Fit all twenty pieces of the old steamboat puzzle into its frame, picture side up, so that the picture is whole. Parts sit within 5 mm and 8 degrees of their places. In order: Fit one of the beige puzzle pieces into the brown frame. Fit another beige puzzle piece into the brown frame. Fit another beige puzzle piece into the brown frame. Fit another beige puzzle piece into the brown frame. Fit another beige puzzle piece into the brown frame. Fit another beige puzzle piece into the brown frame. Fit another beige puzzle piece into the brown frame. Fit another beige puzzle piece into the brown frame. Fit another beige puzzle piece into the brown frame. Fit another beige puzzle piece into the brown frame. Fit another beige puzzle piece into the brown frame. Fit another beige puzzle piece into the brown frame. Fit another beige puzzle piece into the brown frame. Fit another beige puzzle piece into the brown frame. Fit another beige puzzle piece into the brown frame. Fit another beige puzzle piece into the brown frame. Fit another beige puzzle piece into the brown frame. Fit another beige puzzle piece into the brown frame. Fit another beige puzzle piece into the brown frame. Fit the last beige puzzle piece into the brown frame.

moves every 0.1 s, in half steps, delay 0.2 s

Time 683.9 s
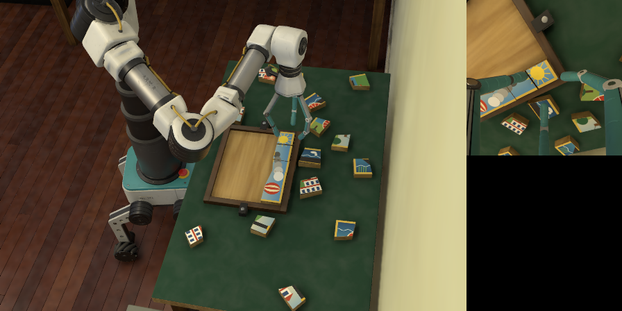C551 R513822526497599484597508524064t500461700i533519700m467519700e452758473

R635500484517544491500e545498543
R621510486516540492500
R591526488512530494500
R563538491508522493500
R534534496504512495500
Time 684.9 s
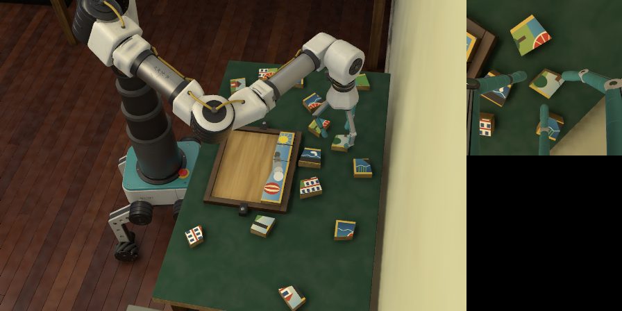C551 R547827523499600499599501486066t500460700i534520700m466520700e464756484

R500522503501504498500
R500530503
R499528504t500503500i497498500m503498500
R498518503t500509500i492495500m508495500
R498510503t500512500i489494500m511494500
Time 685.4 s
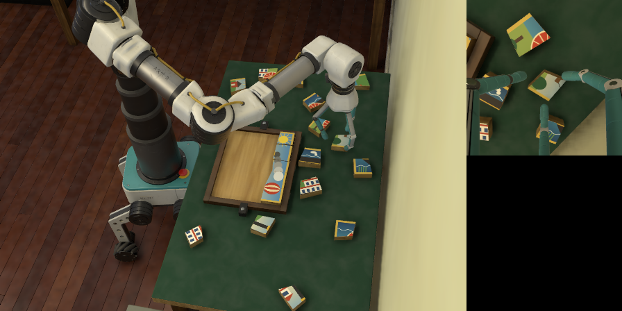C551 R547830523500600500599500485066t500460700i534520700m466520700e463758484

Rt500512500i489493500m511494500
Rt500513499i500501499m500501499
Rt500501499i494498498m506498498
Rt500500499i490495497m511495497
hold
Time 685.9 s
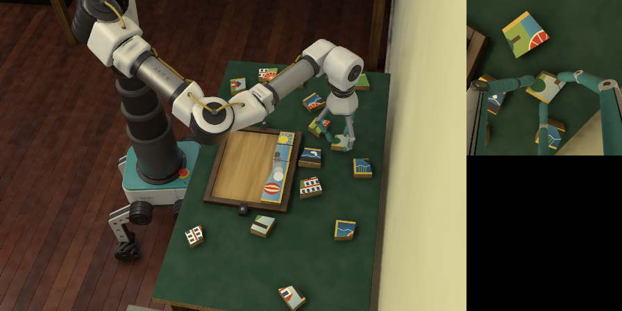C551 R548832523500600500599500485048t500476700i529515701m470516701e463759485

Rt500502499i491496498m509496498
R496492502i491498498
R496482502
R496468502
R497452500
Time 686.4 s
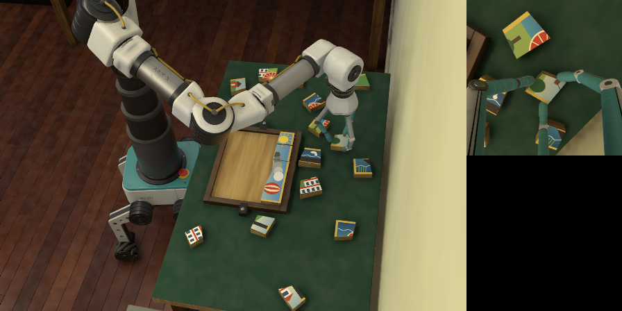C551 R547833523500600500599500485047t500475699i529514699m471515699e463759485

R488446496
R476450486
R455460473
R429472457
R405482440e419482416
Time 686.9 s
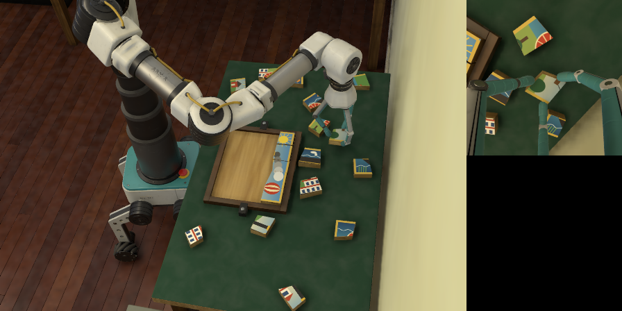C551 R546825522500600500599500485047t500475698i529514699m471515699e462756482

R382490427
R372492420
R365498416502498501500
R365498416
R365498416
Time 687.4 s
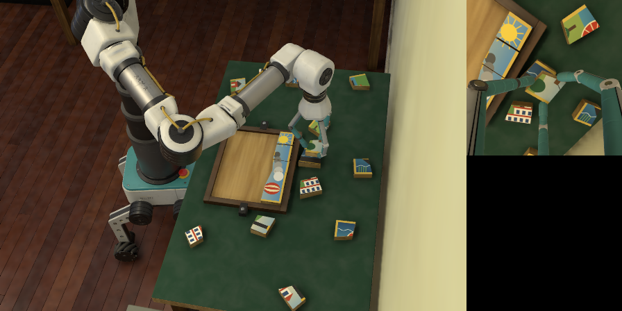C551 R526822508501600500599499485047t500475698i529514699m471515699e447753466

R365496416
R365498416m510498499
R372500420
R383504428i490498499
R406510441m510497498
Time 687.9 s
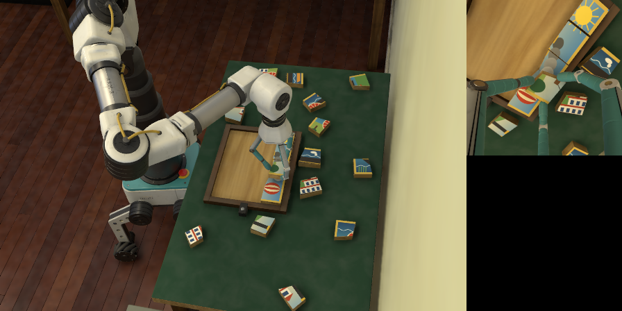C551 R502822493501600500599499485047t500475698i529514699m471515700e420741450

R431514458
R454514474i490498498
hold
hold
hold
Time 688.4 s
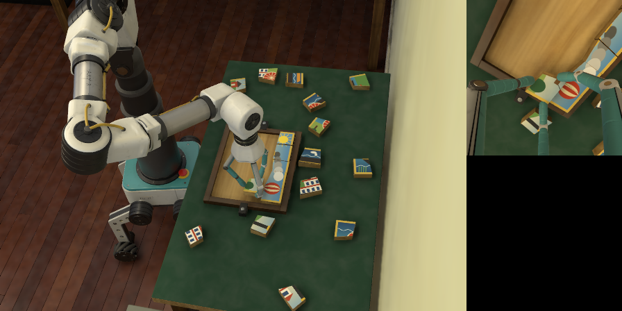C551 R483825481501600501599500485047t500475698i529514700m471515700e402726445

hold
R502508501
R502518501497500500500t500501500
R503526500
R503526500
R504520498
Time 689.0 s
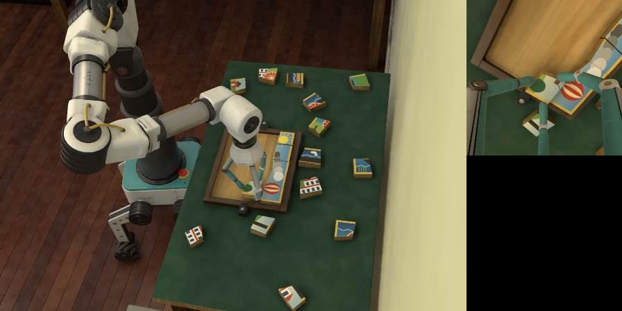C551 R483827480500600500599500485047t500475699i529514700m471515700e402726445

R504514498i493499499m507498499
R502506497t500501500i498500500m503499500
Rt500499500i501500500m499500500
Rt500499500i501501500m499501500
Rt500498500i501501500m498502500
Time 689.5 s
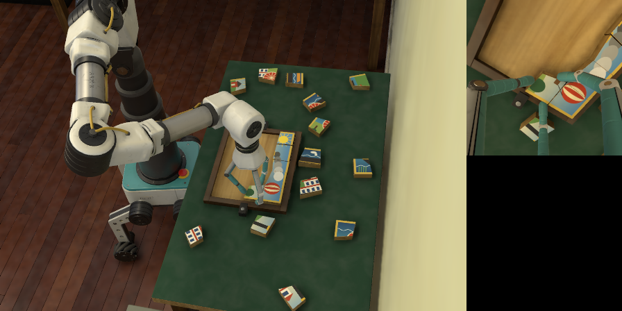C551 R484830480500600500599500485048t500475699i529514700m470515700e404728445

Rt500497500i502502500m498502500
R499498502t500492500i504503500m496503500
Rt500490501i504504500m496503500
Ri501503500m499502500
Rt500496500
hold
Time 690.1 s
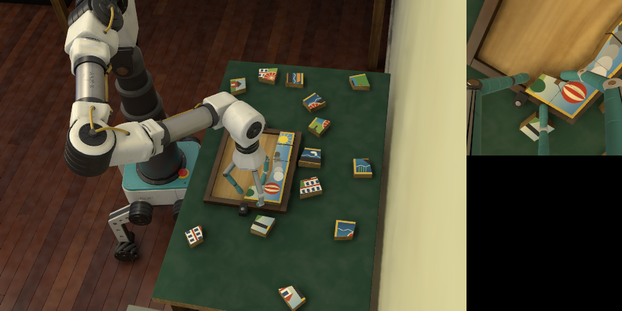C551 R484831479500600499599500485064t500464699i534518700m465519700e404728445

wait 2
R498492503501500498500
R495488506
R494480508
R491476511
R493470509
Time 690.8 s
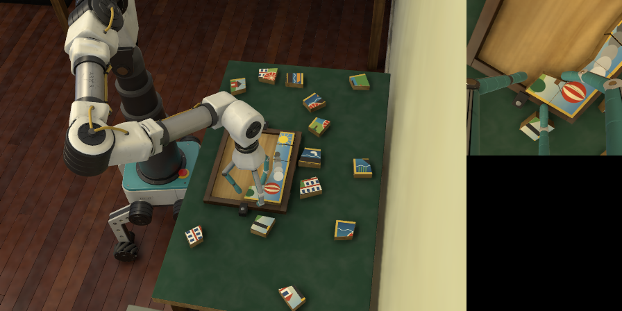C551 R484830480501600500599499485065t500462699i534519700m466519700e403728445

R492460507
R500424500
R505392494
R506402492
R502438497
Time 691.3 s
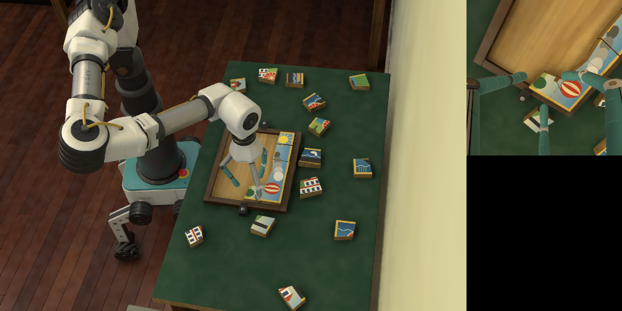C551 R483824481501600500599499486065t500462699i534519700m466519700e401725445

hold
hold
hold
hold
R499496502
Re497504500
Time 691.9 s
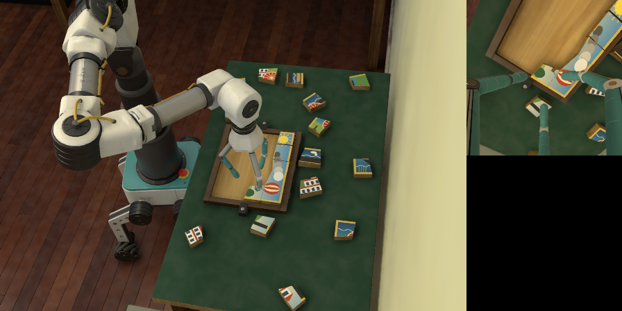C551 R484812479501600500599499485065t500462699i534519700m466519700e400722445

R499494502e496510499
Re493518499
Re493522499
R498496503e493528499
Re493530499
Re493534499
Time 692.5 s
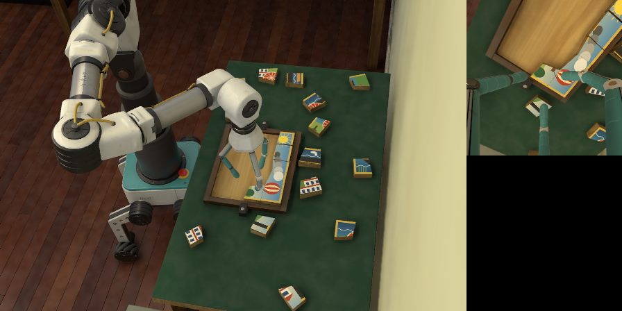C551 R484811479501600500599499486065t500462699i534519700m466519700e399724444

Re493536499
Re494536501
R499498502e494534501
Re497530500
Re497524500
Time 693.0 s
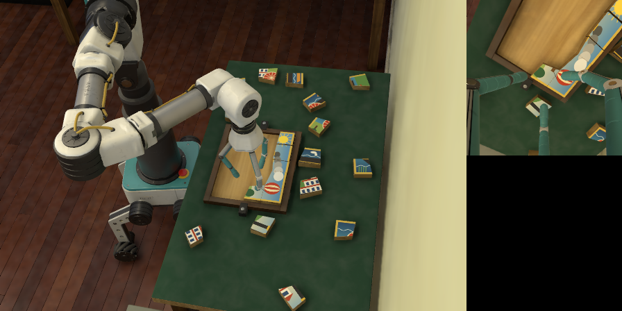C551 R484811479501600500599499486065t500462699i534519700m466519700e398731444

R498498503e497516500
hold
R498500503
hold
hold
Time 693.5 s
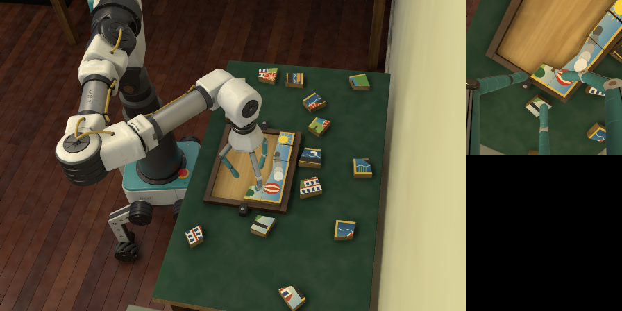C551 R484811479501600500599499486065t500462699i534519700m466519700e398736445

B499499499
B493491491
B484479480
B475466469
B469457461
B467454458
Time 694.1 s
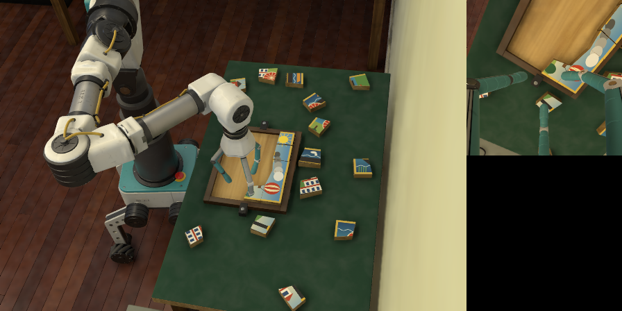C551 R476811472500600499598499482065t500462699i534519700m466519700e391736441

B469458461
B475467468
B483479478
hold
hold
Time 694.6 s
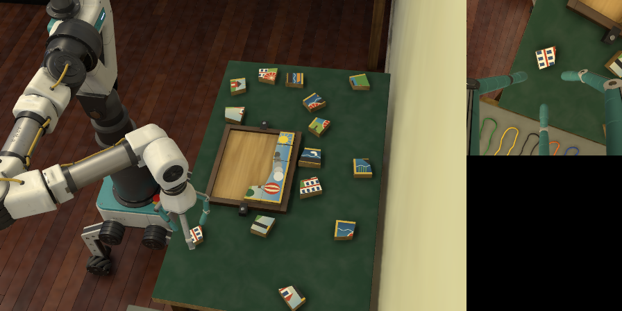C551 R442812438501600501595499469065t500462699i534519700m466519700e354736421

hold
hold
hold
hold
hold
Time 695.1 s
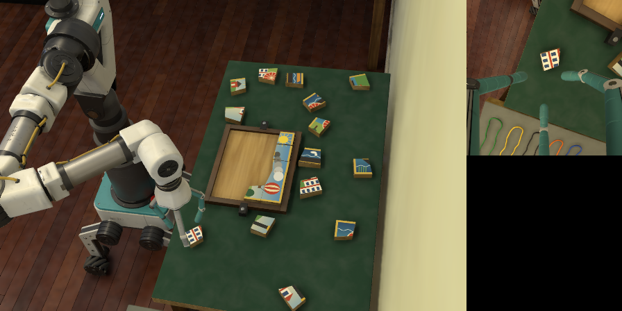C551 R441811440501600499595499468065t500462699i534519700m466519700e351736420

hold
hold
hold
R499498507m501500499
R502500520500496500500t500501500
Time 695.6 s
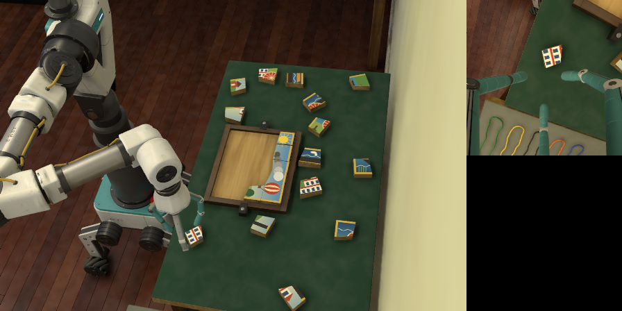C551 R441812438501600500595499468065t500462699i534519700m466519700e350736419

R508502542500490500500i499500500
R516506574500480500500
R525510604500472500500
R530514633500466500500
R536518651500462500500
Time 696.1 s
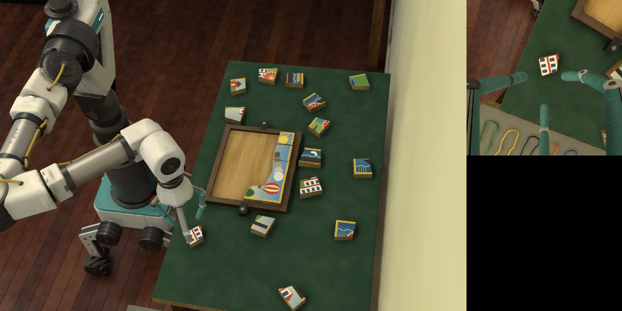C551 R442812443501600500596499472063t500462699i533519700m467519699e353738419

R538518662500458500500
R537518659500458500500
R530514633500466500500
R524508603500474500500e592594532
R519504576500480500500e576644555
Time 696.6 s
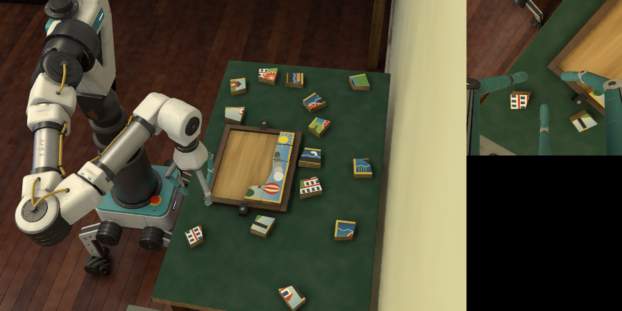C551 R450816475500600500600500501063t500462699i533519700m467519699e375755419

R512506563500484500500e562658567
R511508557502486501500e553622559
R512510568500484500500e555564546
R522510601500474500500e583524543
R530514636498464499500e612494545
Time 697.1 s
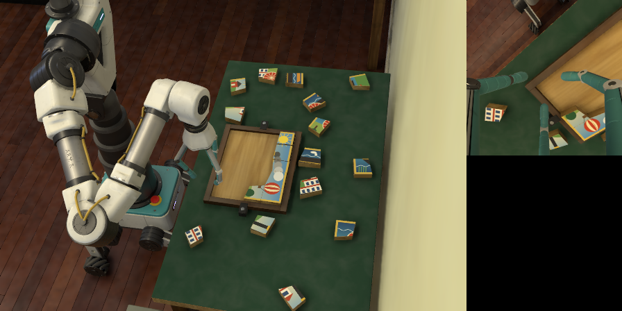C551 R453818489500600500599500514063t500462699i533519700m467519699e392780429

R536516658498460499500e633468551
R536518664500458500500e639446556
R535518665500458500500e640428562
R536520664500456500500e638414571
R536520664501456498500e631424586
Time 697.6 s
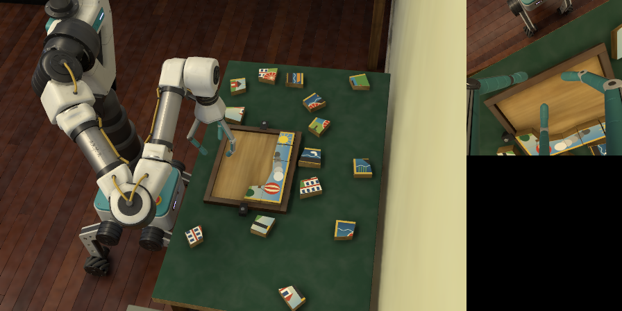C551 R460822516500600499593500538063t500462699i533519700m467519699e415779440

R534520657501458498500e614452600
R531518644503462500500e597458600
R527514621502468501500e575466589
R521508590501476498500
R511504560501484498500
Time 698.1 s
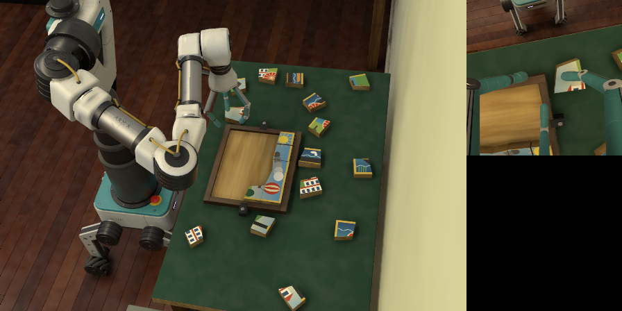C551 R467826547500600499578500563063t500462699i533519700m467519699e442767459

R505502532
hold
hold
hold
R498498503
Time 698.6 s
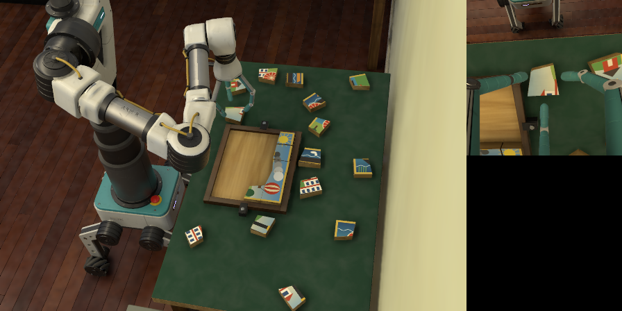C551 R469827557500600500572500570063t500462699i533519700m467519699e449764468

hold
hold
hold
R497498500
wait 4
R499514502499500502500
R498526499
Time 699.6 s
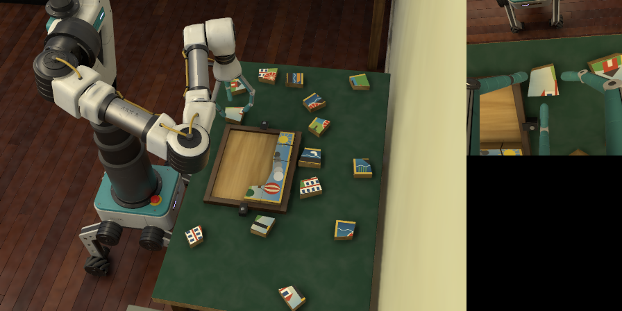C551 R469827557501600500572500570063t500462699i533519700m467519699e449764468

R498532499
R497528500t500502500i497498499m502499500
R499518502t500508500i495497499m507496500
R499510502500500500500t500504500m509495500
R499504502t500505500i496498500m504498500
